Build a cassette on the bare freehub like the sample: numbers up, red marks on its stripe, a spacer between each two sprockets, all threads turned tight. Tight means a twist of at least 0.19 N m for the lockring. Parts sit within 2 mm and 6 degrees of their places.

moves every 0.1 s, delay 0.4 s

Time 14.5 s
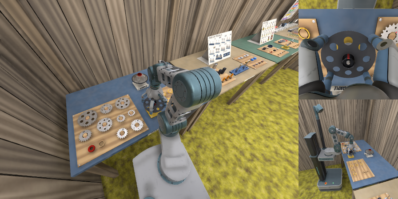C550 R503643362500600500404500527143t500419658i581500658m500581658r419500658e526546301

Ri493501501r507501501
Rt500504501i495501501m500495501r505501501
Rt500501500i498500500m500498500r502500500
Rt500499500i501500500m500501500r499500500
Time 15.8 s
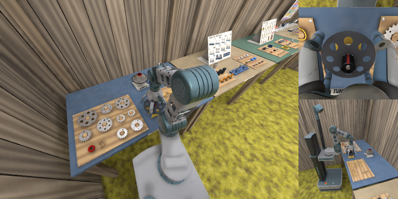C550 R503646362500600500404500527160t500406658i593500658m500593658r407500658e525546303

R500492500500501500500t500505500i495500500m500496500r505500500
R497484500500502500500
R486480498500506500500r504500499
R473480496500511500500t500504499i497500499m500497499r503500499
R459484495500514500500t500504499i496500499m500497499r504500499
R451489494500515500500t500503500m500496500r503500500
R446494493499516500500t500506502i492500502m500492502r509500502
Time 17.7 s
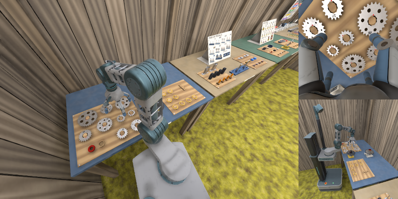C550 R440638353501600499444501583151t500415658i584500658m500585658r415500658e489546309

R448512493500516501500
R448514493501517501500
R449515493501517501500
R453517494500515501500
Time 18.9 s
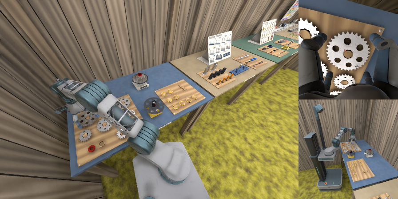C550 R382655345501600500506500600151t500415658i585500658m500585658r415500658e443570314

hold
R501504499
R501510498
R501512498
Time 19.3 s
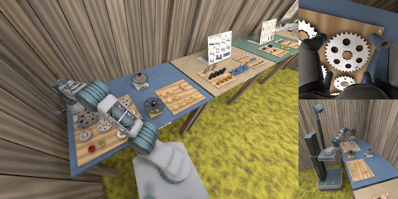C550 R382656346500600500507500600151t500415658i585500658m500585658r415500658e443570314

R501512499
R500507500
hold
hold
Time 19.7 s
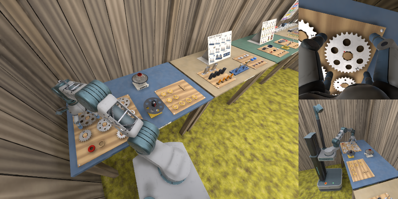C550 R382658345500600500507500600151t500415658i585500658m500585658r415500658e443570314

hold
Rt500511500i488500500m500489500r511500500
hold
Rt500507500i494500500m500494500r506500500
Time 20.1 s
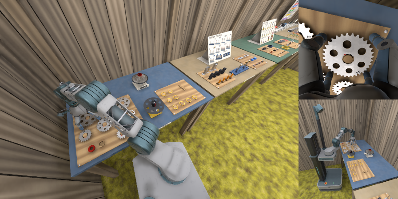C550 R382661345500600500507500600151t500415658i585500658m500585658r415500658e442571314

Rt500500501i497500501m500497501r503500501
Rt500503501i493500502m500493502r507500502
Rt500503501
R500496500t500505500i492500501m500492501r508500501
R500489500
R501478500500499500500
R502468500
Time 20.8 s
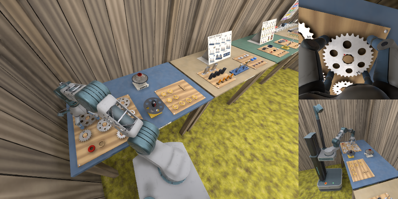C550 R382661345500600500507500600136t500422658i577500658m500578658r422500658e442571314

R511464502500497500500
R524466504500494500500
R537471506500492500500
R545476506500491500500
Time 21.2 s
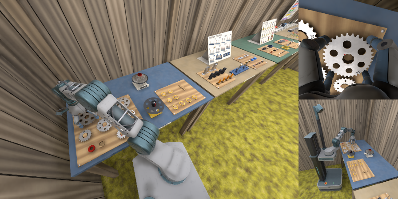C550 R382657345500600500506500600135t500423658i577500658m500577658r423500658e443569314

R550481506500491500500
R552485507499491499500
R553487508499490499500
R553488508500490499500
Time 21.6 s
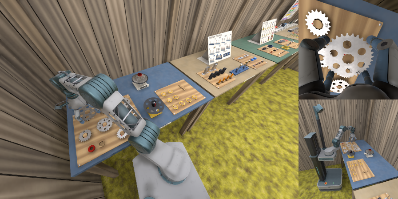C550 R391643347500600500498500600135t500423658i577500658m500577658r423500658e453560312

R554490507500491499500
R554491507500491499500
R554492508499491499500
R554493508499491499500
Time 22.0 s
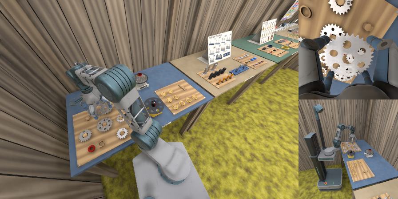C550 R413636350499600500484500599135t500423658i577500658m500577658r423500658e471551310

R554494508500490499500
R554495508500490499500
R554496507500491499500
R554497508500491499500
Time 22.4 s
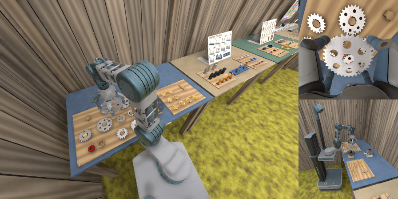C550 R436632353499600500471499596135t500423658i577500658m500577658r423500658e489546307

R554497508500491499500
R554498508499491499500
R553500508499491499500
R553503508500491499500
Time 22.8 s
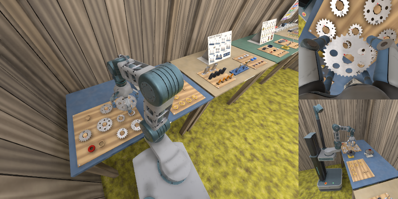C550 R459630356499600500457499590135t500423658i577500658m500577658r423500658e504545302

R550505507500491499500
R545508506500492499500
R532511504500494499500
R516513502
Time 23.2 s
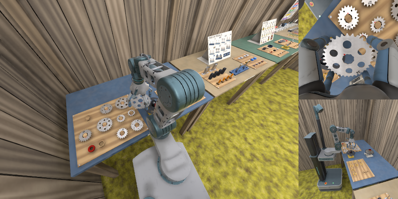C550 R480629359499600500446500584135t500423658i577500658m500577658r423500658e516547297

R505510501500499499500
hold
hold
R500499500
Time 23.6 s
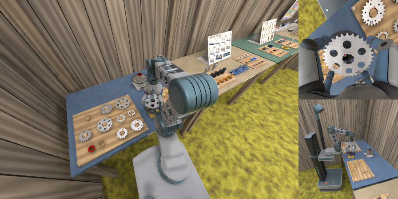C550 R501633362499600500435500576135t500423658i577500658m500577658r423500658e522547296

hold
R500500500
R500502500
R500503500
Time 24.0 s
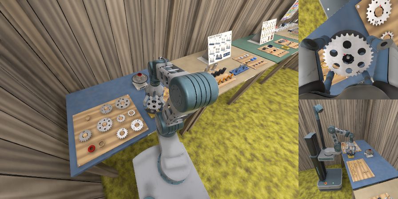C550 R503636362500600500434500575135t500423658i577500658m500577658r423500658e522547297

R500503500
R500502499
hold
hold
hold
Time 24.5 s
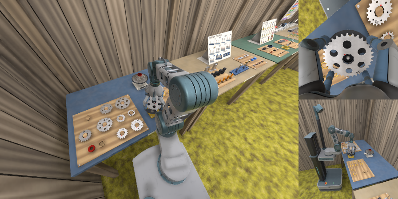C550 R503636362500600500434500575135t500423658i577500658m500577658r423500658e522547297

hold
hold
R501501499
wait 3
R500500501
R499499501
R499499500
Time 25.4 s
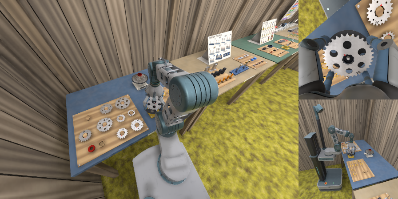C550 R503637362500600500434500575135t500423658i576500658m500577658r423500658e522547297

R499499499
hold
R500500500t500505501i493499501m499493501r508499501
hold
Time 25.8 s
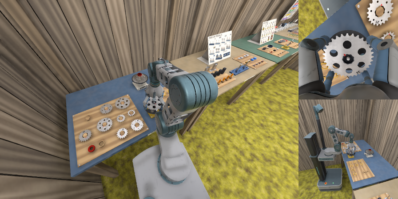C550 R503637362500600500434501575135t500423658i577500658m500577658r423500658e522547298

hold
R501499500
hold
R500499500
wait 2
R500500501
hold
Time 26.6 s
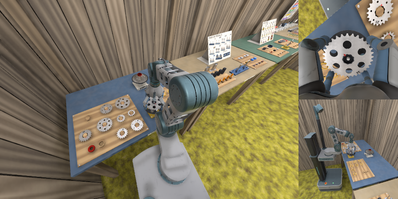C550 R503637362500600500434500575135t500423658i576500658m500577658r423500658e522547297

hold
R499499500
R500499499
Ri493499501m499493501r508499501
R501500500i493499501m499493501r508499501
R501500501i493499501m499493501r508499501
Ri493499501m499493501r508499501
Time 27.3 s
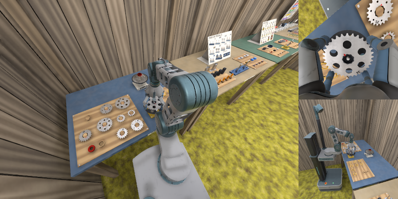C550 R503637362500600500434500575135t500423658i577500658m500577658r423500658e522547298

R500499500i493499501m499493501r508499501
Ri493499501m499493501r508499501
Ri493499501m499493501r508499501
Ri493499501m499493501r508499501
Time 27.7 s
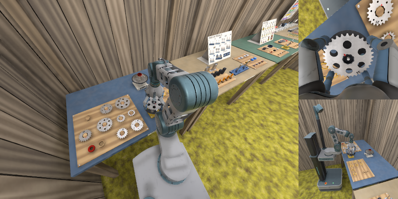C550 R503637362500600500434500575135t500423658i577500658m500577658r423500658e522547297

Ri493499501m499493501r508499501
R500503500i493499501m499493501r508499501
R500509500i493499501m499493501r508499501
R500513500i493499501m499493501r508499501
R500513500i493499501m499493501r508499501
R500510500i493499501m499493501r508499501
R500505500i493499501m499493501r508499501
R500501500i493499501m499493501r508499501
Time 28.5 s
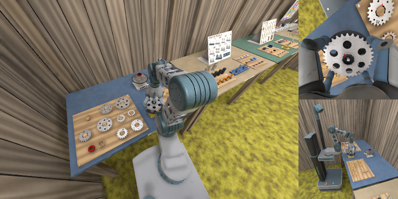C550 R503639362500600500434500575135t500423658i577500658m500577658r423500658e522547298

Ri493499501m499493501r508499501
Ri493499501m499493501r508499501
Rt500503500i496499500m500496500r504499500
Rt500501500i499500500m500501500r499500500
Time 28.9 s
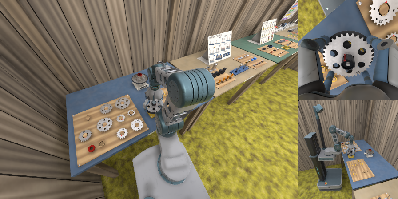C550 R503643362500600500434500575135t500423658i577500658m500577658r423500658e521546300

Rt500498500i502500500m500502500r498500500
Rt500496500i504500500m500504500r496500500
Rt500493500i507500500m500505500r495500500
Rt500494500m500505500r495500500
hold
Rr498500500
hold
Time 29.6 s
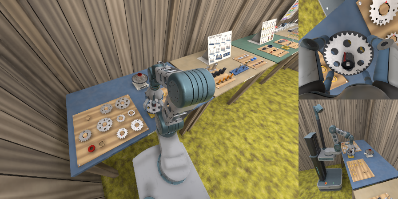C550 R503643362500600500434500575139t500421658i579500658m500580658r421500658e521546300

hold
R500493500t500512500i488500500m500489500r511500500
R501485501500498500500
R506476504500495500500t500511500i489500500m500489500r511500500
R512470509500492500500t500511500i489500500m500489500r511500500
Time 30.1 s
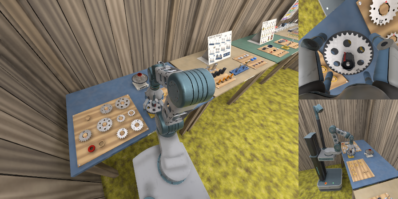C550 R503643362500600500434500575151t500415658i585500658m500585658r415500658e521546300

R522472517500489500500t500512500i489500500m500489500r511500500
R531478523500487500500t500511500i489500500m500489500r511500500
R537490528500487500500t500511500i489500500m500489500r511500500
R540501529500487500500t500512500i489500500m500489500r511500500
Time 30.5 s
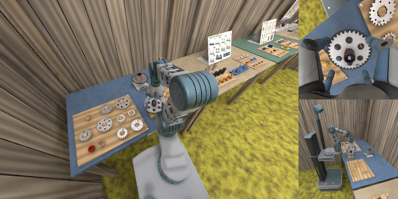C550 R505636363500600500431500572127t500428658i573500658m500574658r426500658e523547298

R538513529500487500500t500512500i488500500m500489500r511500500
R535522527501487500500t500512500i488500500m500488500r512500500
R530532522501487500500t500512500i488500500m500488500r512500500
R524538518501487499500t500512500i488500500m500488500r512500500
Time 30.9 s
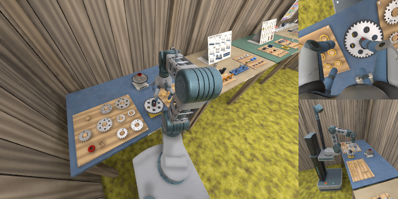C550 R518628373500600500418500558099t500442658i560500658m500561658r439500658e527546303

R516542512501488499500t500506500i489500500m500488500r512500500
R509541507501489499500t500504500i494500500m500494500r506500500
R504531503501493500500i498500499m500498499r502500499
R501520501501496500500t500505499i494500498m500494498r506500498
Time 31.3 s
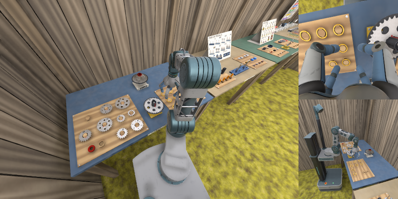C550 R533639384499600499409500540070t500458658i547500658m500547658r453500658e532546316

R499510500t500501500i498500500m500498500r503500500
Rt500499500
hold
hold
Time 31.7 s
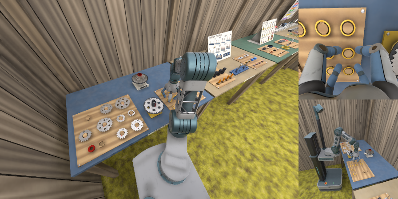C550 R536654387499600500404500528057t500463658i539500657m500539658r461500658e535548327

R500505499
R500511499
R500513500
R500512500
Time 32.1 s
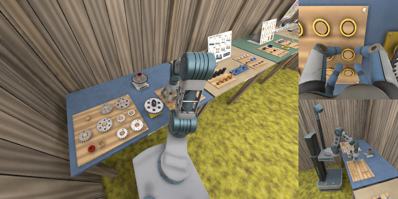C550 R536655387500600500404500527055t500463658i537500658m500537658r464500658e535548328

R500507500
hold
R500500500
hold
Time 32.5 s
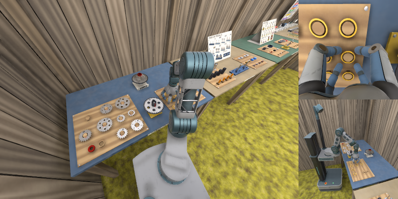C550 R536660387500600500404500527055t500463658i537500658m500537658r464500658e535549330

Rt500506500i494500500m500493500r507500500
Rt500502499i498500499m500497499r503500499
Rt500505499i492500498m500492498r508500498
Rt500505498i492500497m500492497r508500497
Rt500505499m500493498r507500498
Rt500503501i502500501m500498501r499500501
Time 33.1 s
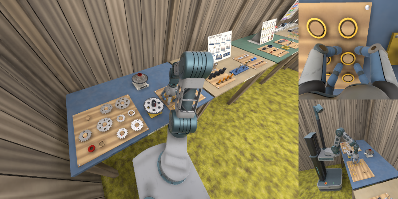C550 R536661387500600500404500527053t500464658i536500658m500536658r465500658e535549332

Rt500498501i501500501m500502501r499500501
Rt500501499i496500499m500497499r504500499
R500499500m500495498r505500498
R500493500t500504499i494500498r506500498
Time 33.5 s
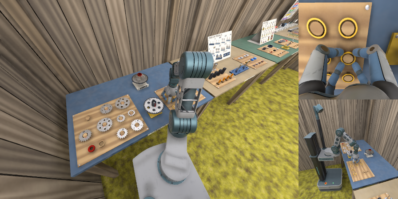C550 R536661387500600500404500527039t500470656i529500656m500528656r472500656e535549332

R500485500t500503500i495500499
R500474499
R498464498
R492459494
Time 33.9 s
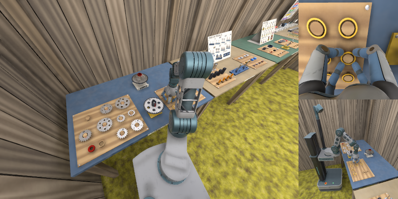C550 R536661387500600500404500527039t500470656i529500656m500528656r472500656e535549332

R484459488
R475463483
R469469478
R465477474
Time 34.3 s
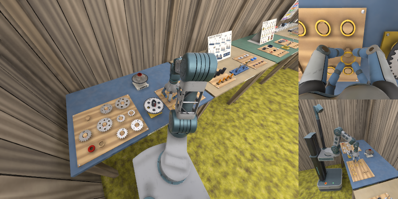C550 R536650386500600501404500527038t500471657i529500657m500528656r472500656e535547325

R462482472
R460489471
R461495471
R467504476
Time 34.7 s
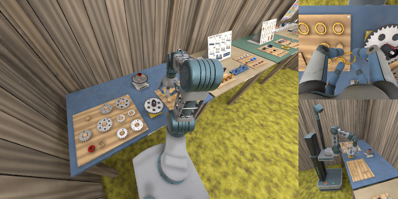C550 R526634380500600501404500527038t500471657i529500657m500528656r472500656e531545311

R475511482
R486515490
R494514496
R499509499
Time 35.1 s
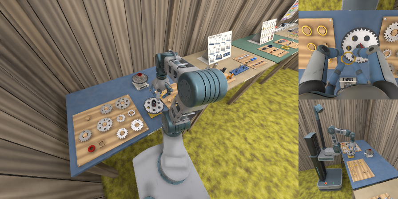C550 R510629367500600501404500527038t500471657i529500657m500528656r472500656e529547299

hold
hold
R500499500
hold
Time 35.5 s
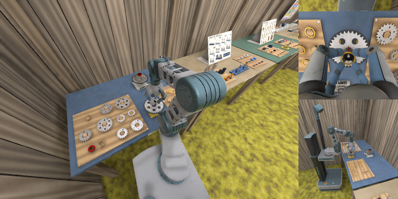C550 R503634362500600500404500527038t500471657i529500657m500528656r472500656e527547298

hold
R500502500
R500504500
R499504501
R499503501
R500502500
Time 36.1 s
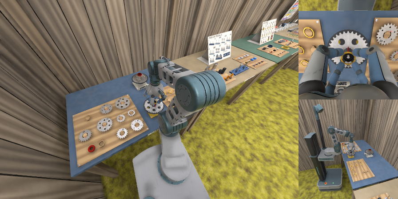C550 R503635362500600500404500527038t500471657i529500657m500528656r472500656e527547298

hold
hold
hold
R500506500
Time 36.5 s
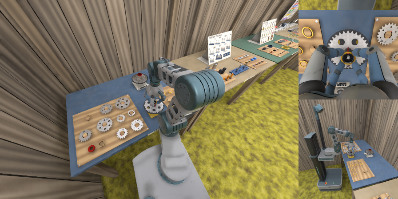C550 R503637362500600500404500527038t500471657i529500657m500528656r472500656e527547299

R500512500t500503499i494500498r504500499
R500514500
R500512500
R500507500
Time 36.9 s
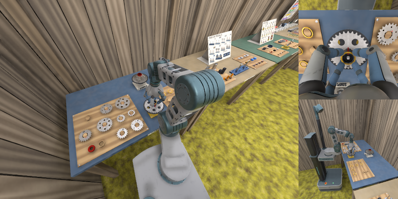C550 R503637362500600500404500527038t500471657i529500657m500528656r472500656e527547299

hold
hold
Rt500502499i496500498m500497499r504500499
R500500500t500501500i499500500m500499500r501500500
